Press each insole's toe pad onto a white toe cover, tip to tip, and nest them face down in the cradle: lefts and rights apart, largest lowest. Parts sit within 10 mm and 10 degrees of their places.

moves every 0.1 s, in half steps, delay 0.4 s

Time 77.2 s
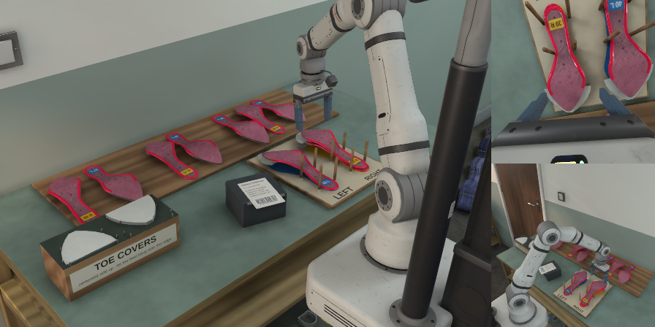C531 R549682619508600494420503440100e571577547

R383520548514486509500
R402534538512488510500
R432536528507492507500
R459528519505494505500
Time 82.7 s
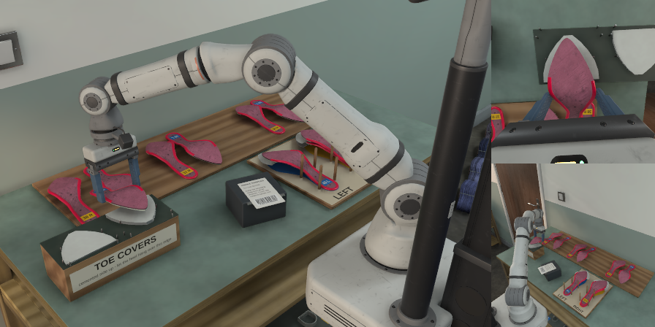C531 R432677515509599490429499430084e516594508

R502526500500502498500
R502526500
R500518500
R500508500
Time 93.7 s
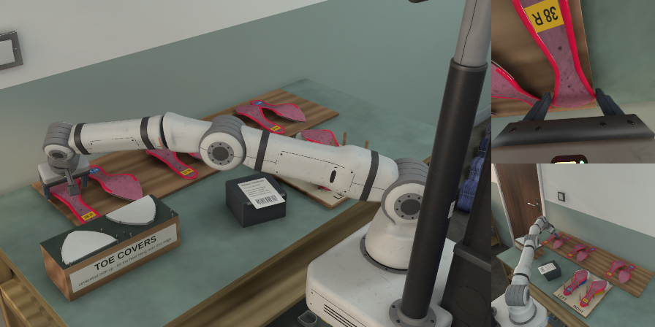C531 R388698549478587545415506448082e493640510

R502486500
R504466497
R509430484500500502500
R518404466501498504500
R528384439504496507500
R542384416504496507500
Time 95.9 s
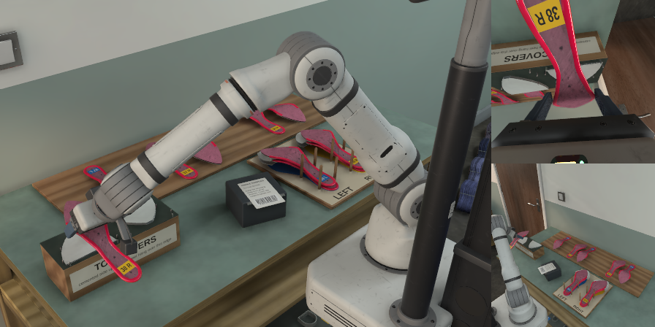C531 R428673471450571550426494433080e531583471

hold
hold
hold
hold
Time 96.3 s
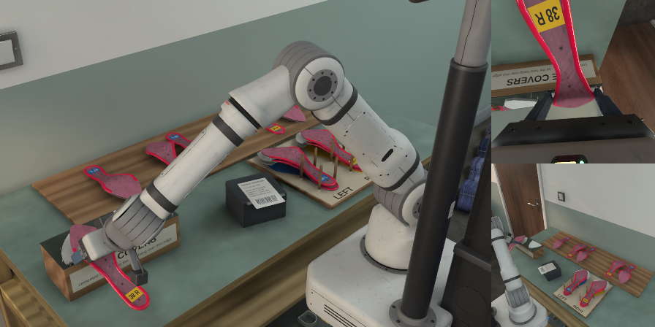C531 R430679466449570549427494432080e530585469

R500510502500500502500
R499522504
R498530502502498502500
R498526500
R500518500
hold
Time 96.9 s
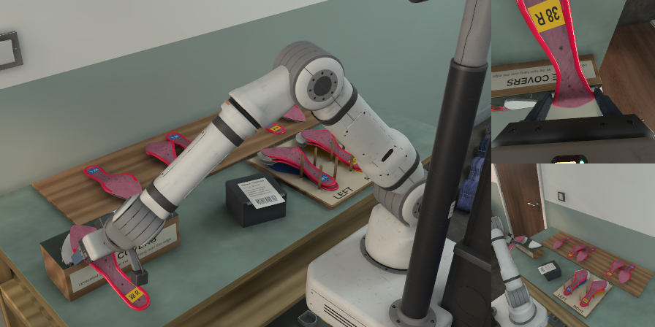C531 R430680466448570549427493432080e529585469

hold
hold
R500474500
R500452500
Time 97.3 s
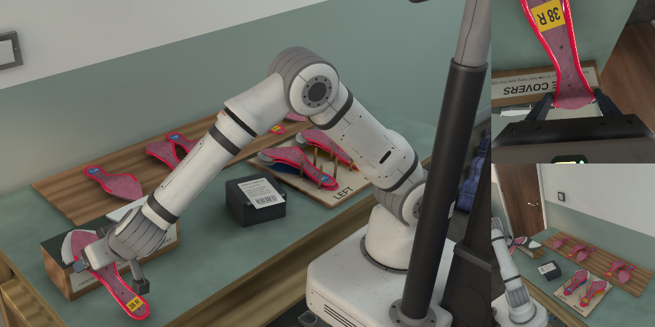C531 R430685466448569550427494432080e528587468

R502458500
R502484500
hold
hold
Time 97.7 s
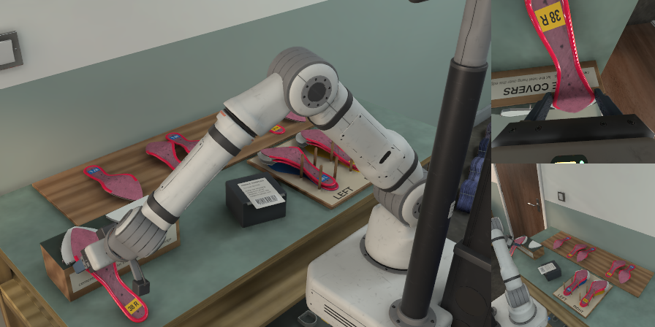C531 R429682466448569550427494432080e530585469

R508482511
R519468523498502498500
R537454543
R554454563497502496500
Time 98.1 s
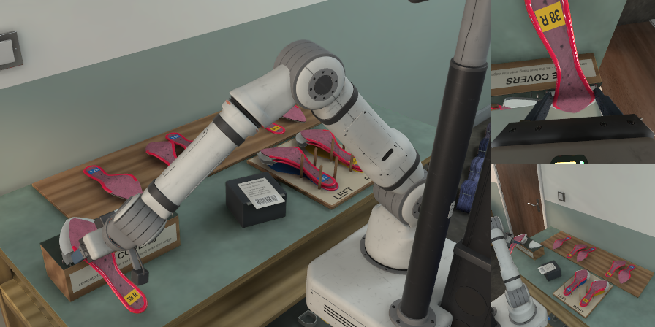C531 R430678466448569549427494432080e530584469

R574470583497502495500
R585488597494504493500
R593500604494504493500
R593502606494504493500
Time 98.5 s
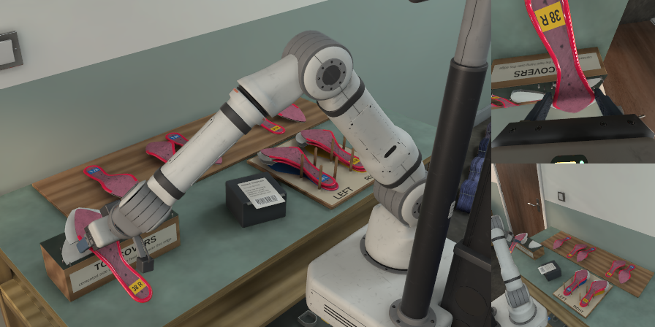C531 R433673471448570549427493432080e535580473

R595502607494504493500
R595500607494504493500
R595500607494504493500
R593500606494504493500
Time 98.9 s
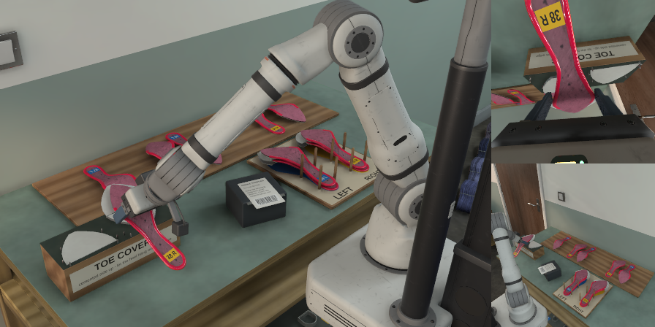C531 R449669489452574548425494434080e549570483

R593502606494504493500
R593502606494504493500
R595500607494504493500
R593500607494504493500
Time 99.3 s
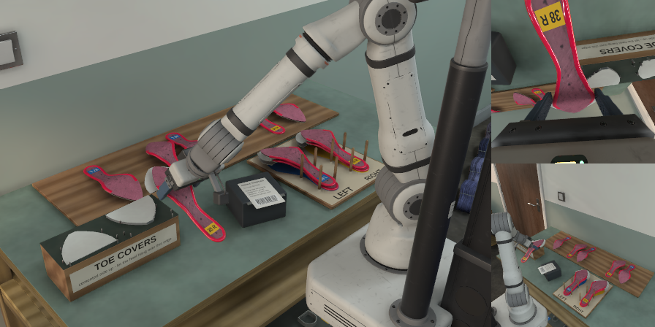C531 R471669514457578545424495436080e569562494

R593500606494504493500
R593500606494504493500
R593500607496504493500
R594498609496504493500
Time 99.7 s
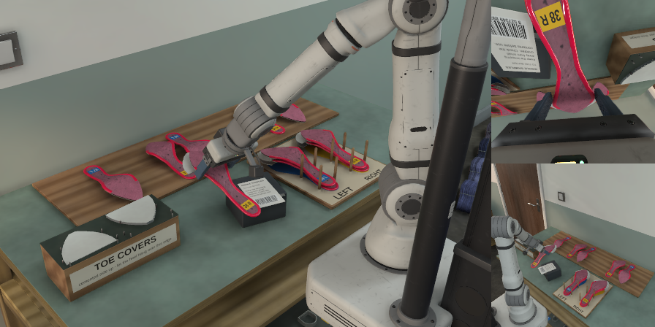C531 R490670535461582542422495438080e584560497

R594500609494504493500
R594498609494504493500
R594500609494504493500
R594500609496504493500
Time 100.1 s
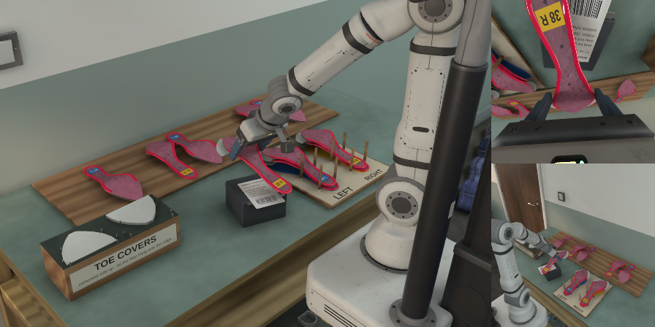C531 R509670556466585539420496439080e590560496

R596500609494504493500
R596500609494504491500
R593500607494504491500
R589504606494502493500
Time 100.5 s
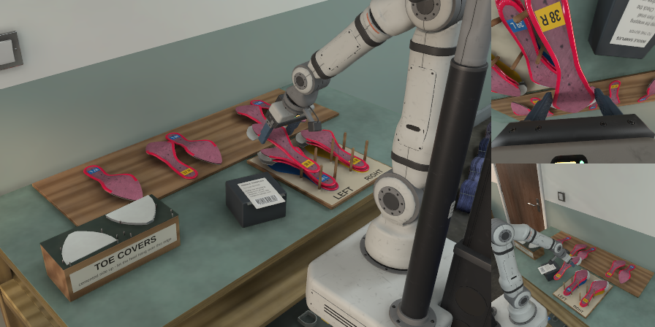C531 R526670575470588536419496441080e589560497

R580510594495502495500
R567520578497502495500
R546524554497502495500
R525524534
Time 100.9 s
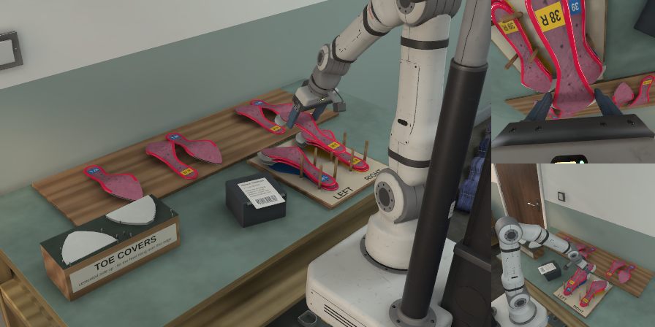C531 R545670597475591533418498443080e586561507

R512516518
hold
hold
hold
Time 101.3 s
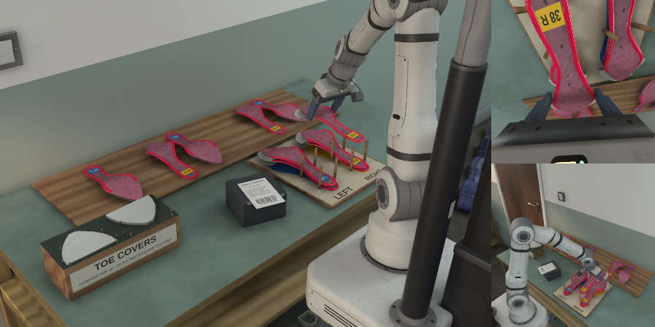C531 R559674612478593531417499444080e586563521

hold
R496506501
R494518501498500500500
R496542503
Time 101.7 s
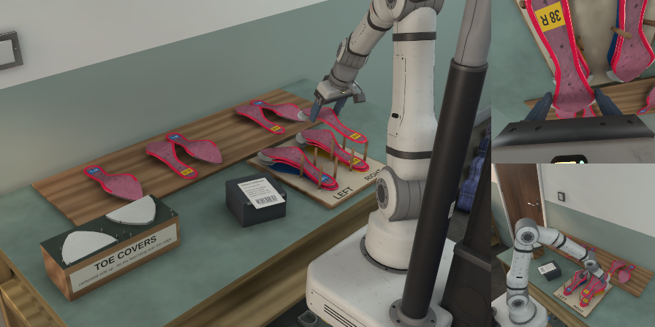C531 R561676615478593531417499444080e586564524

R500562502
R502566500
R500554498
R500534500
R500516500500500500513
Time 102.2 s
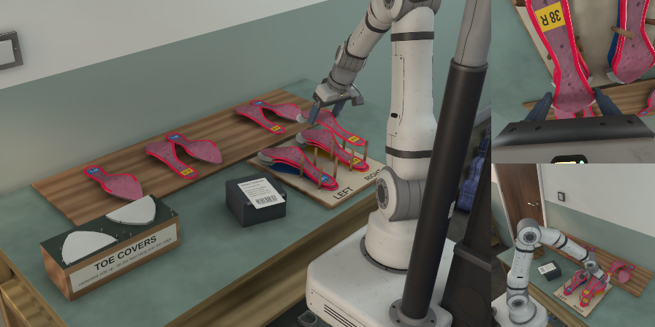C531 R560681615478593530417498444080e585566529

R500504500
hold
hold
hold
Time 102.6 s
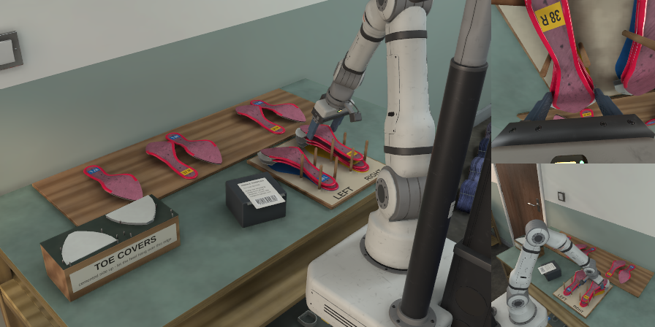C531 R560691615478593530417498444080e584568535

hold
R500486500
R498472498
R485464497
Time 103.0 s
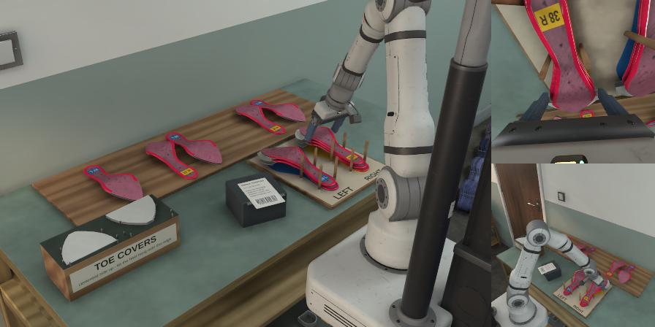C531 R560691615478593530417498444093e584568535

R467468497498498498505
R438480496495496497500
R415492493495494495500
R392500489494492493500
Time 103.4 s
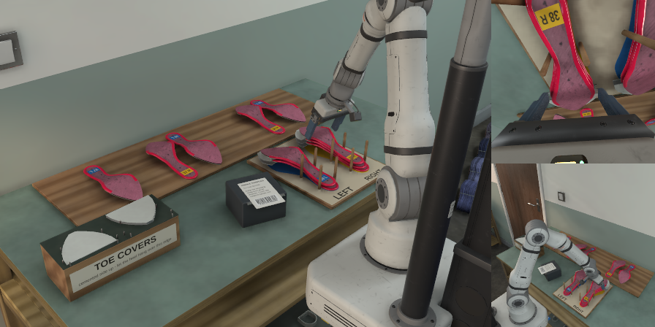C531 R560689615478593530417498444093e584567533

R375500489494490493500
R369500488494490493500
R367502486494490493500
R367500486494490493500
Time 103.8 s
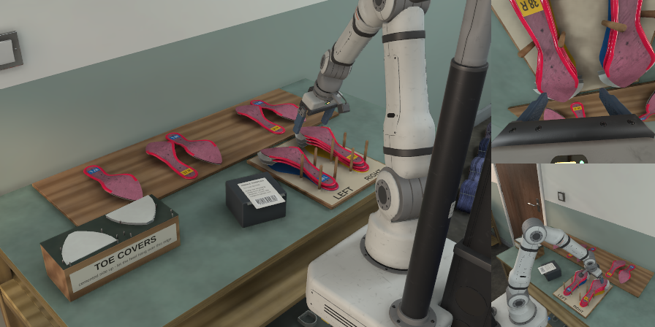C531 R546684614480594526419499442098e578568532

R367500486494490491500
R369500488494490491500
R369502488494490493500
R369500488494490493500
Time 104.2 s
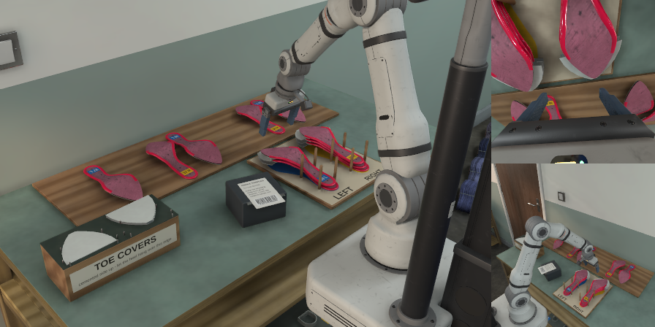C531 R520685611484596522423502437098e565572536

R373502489494490493500
R390510490494492493500
R411520492497494495500
R440524494497494496500
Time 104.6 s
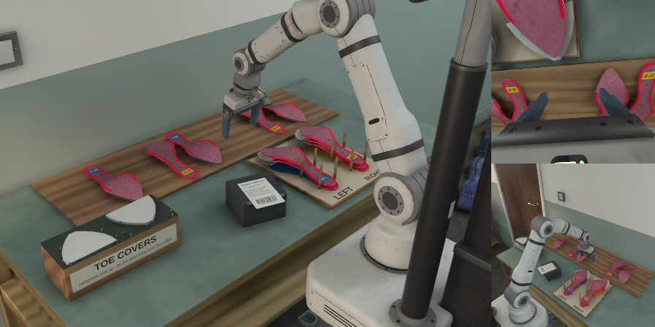C531 R493685609489598517427504431098e550580540

R462522495
R484512499
hold
hold
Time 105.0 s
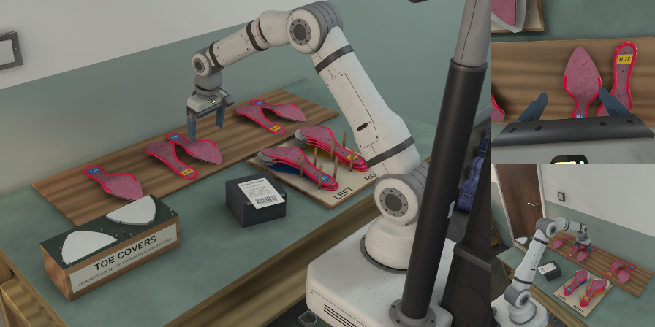C531 R473687607494599513431505428098e539588543

hold
R500524500
R500546500
R502544500
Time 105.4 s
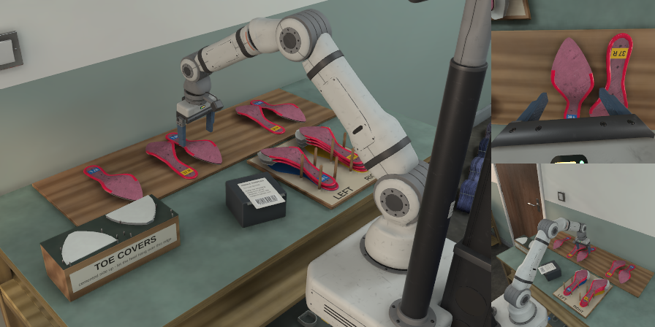C531 R468690606494599512432505426098e536592544

R502520500
hold
R500500498
R500500500500500500482
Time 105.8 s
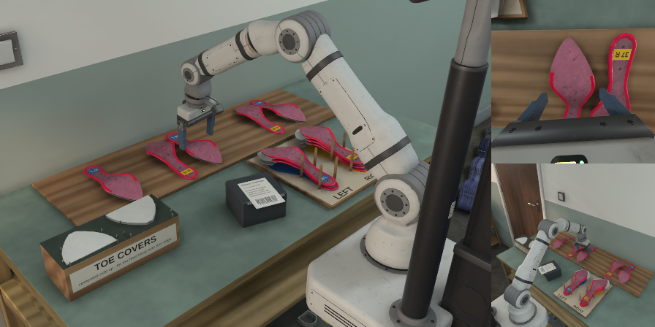C531 R468696606494599512432505426098e534594545

R500500500
hold
hold
hold
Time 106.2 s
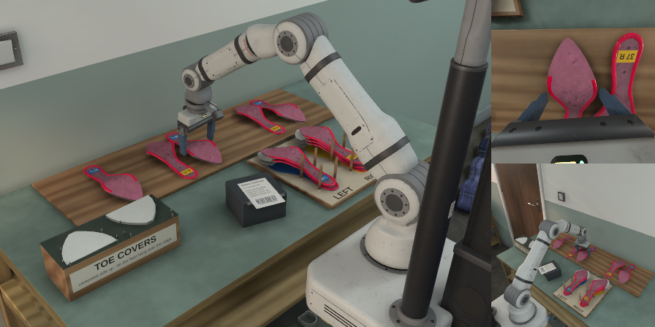C531 R468697606494599512432505427098e534594545

hold
hold
hold
hold
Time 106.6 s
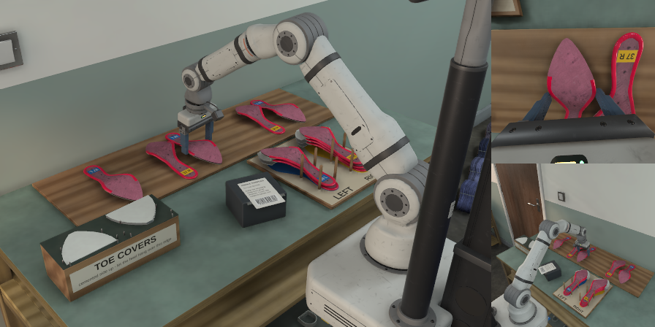C531 R468697606494599513432505427083e534594545

R500502500
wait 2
R500486498
R499466496
R492432483500500498500
R487410464498500498500
R475408438495502497500
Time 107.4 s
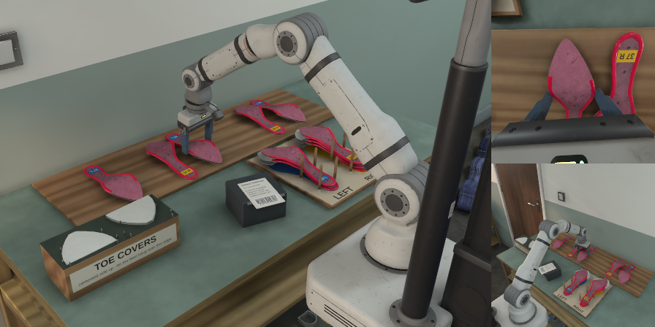C531 R468697606494599513432505427081e534594545

R468424413493502495500
R457454390493502493500
R450478377491502494500
R451496371491504494500
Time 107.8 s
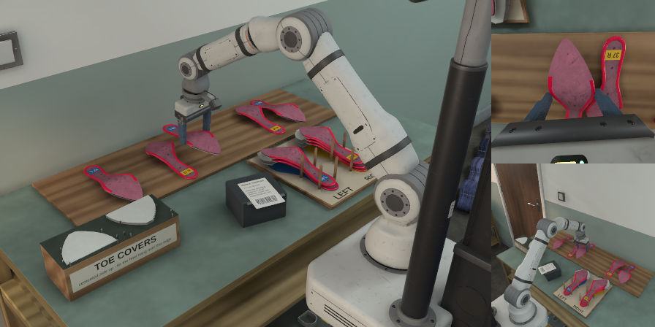C531 R467685603495599512432505427081e536590542

R449498370491504494500
R450500367489502494500
R449500370489502494500
R449500372489502494500
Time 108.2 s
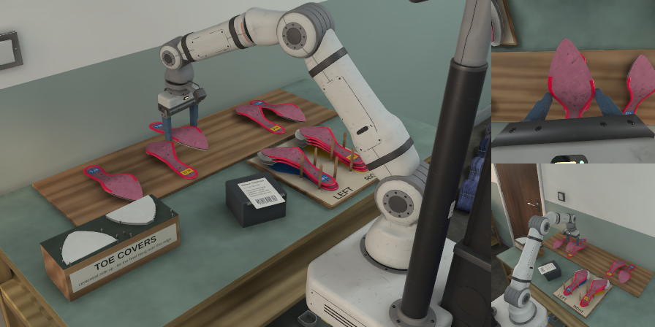C531 R458675579499600506431504428081e533585529

R449500370489504494500
R449500370489504494500
R452500375491502494500
R457502390491502496500
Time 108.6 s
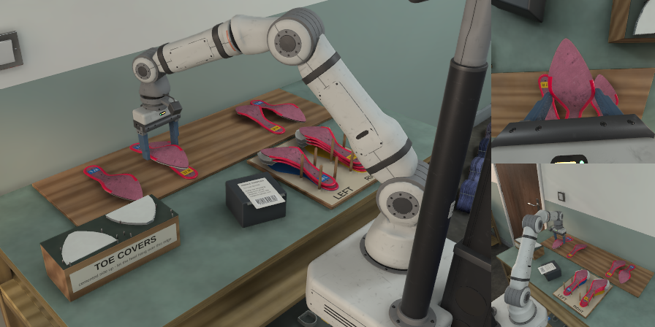C531 R449675556503600500430502429081e529586522

R465504409493502497500
R477510437493502497500
R484514460
R492512483
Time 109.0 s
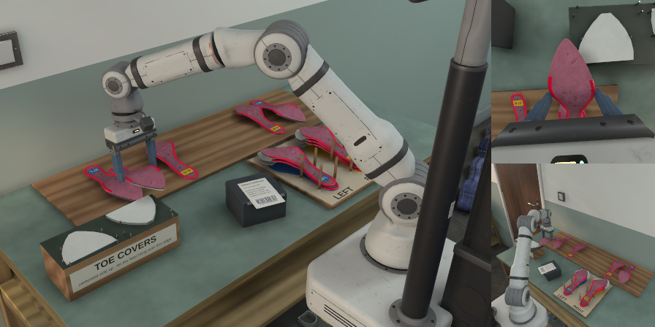C531 R437675527508599493429501430081e520591511

hold
hold
hold
R502510500498502500500
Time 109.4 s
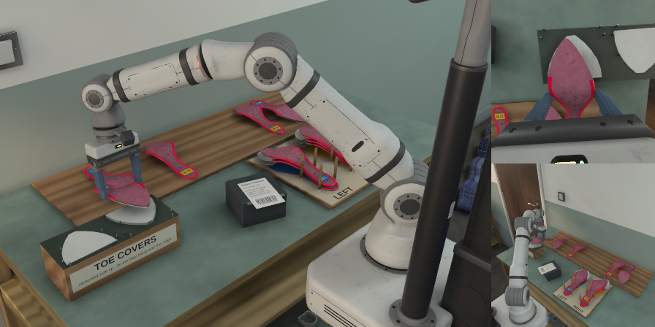C531 R433677515510599489428500431081e516594508

R502522500498504502500
R502530500
R500528500500502500500
R500516500
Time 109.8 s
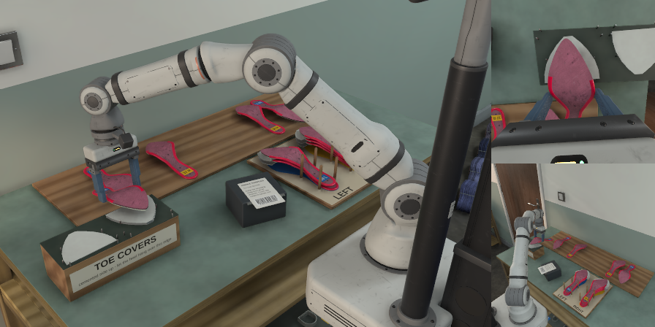C531 R433677515510599489428500431081e516594508

R500506500
hold
hold
R500474500
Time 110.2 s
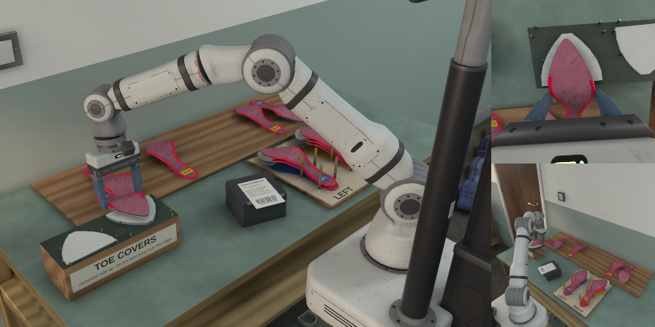C531 R433683515509599488426499432081e515595508

R500452500
R500458500
R502484500
hold
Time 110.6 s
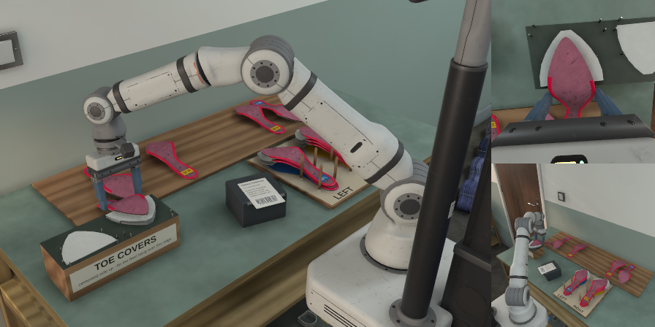C531 R433683515509599488426499432081e515595508

hold
R502482500
R502470502500502500500
R515464511502512502500
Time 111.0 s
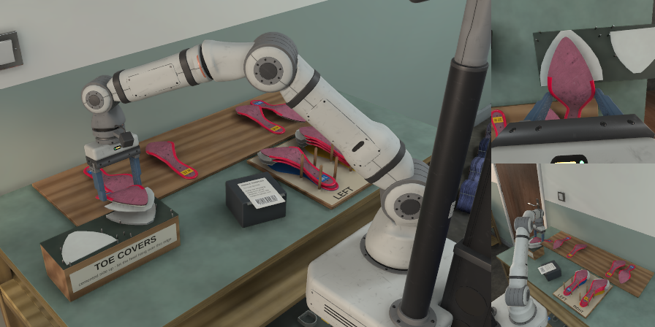C531 R433676515509599488426499432081e517593508

R530470525502526502500
R554480542505546503500
R573492559507562503500
R592498573511578502500
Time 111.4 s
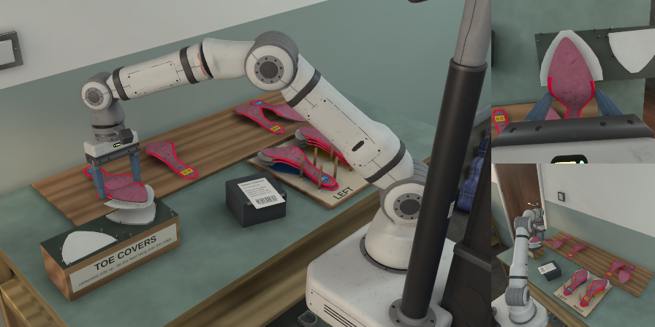C531 R433673515509599488426499433081e517593508

R604498581510588500500
R611500585512594500500
R612500587512594498500
R612500587511594494500
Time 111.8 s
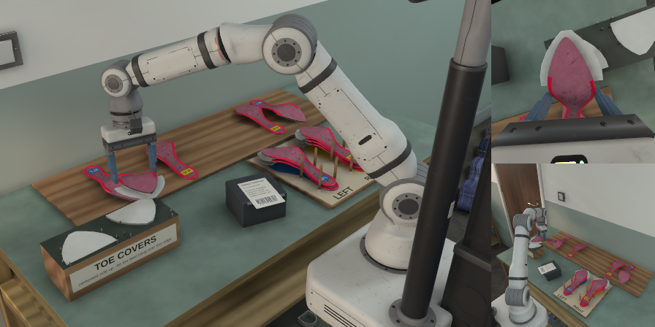C531 R445670524503599490407499463081e532580511

R614498587509594492500
R616498587509594492500
R615498585508596490500
R613500585508596488500
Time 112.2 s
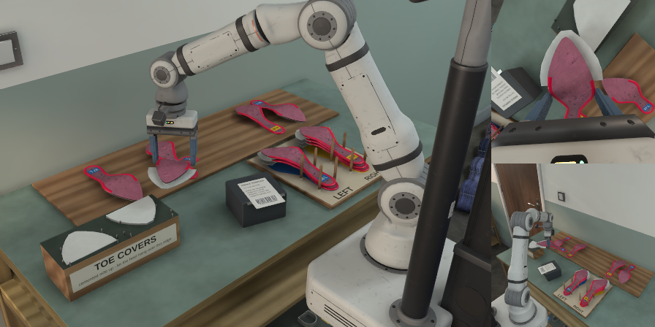C531 R467670542500600498404500527081e548571513

R613500585505594487500
R615500583502594487500
R615498583500594488500
R614498581497594486500
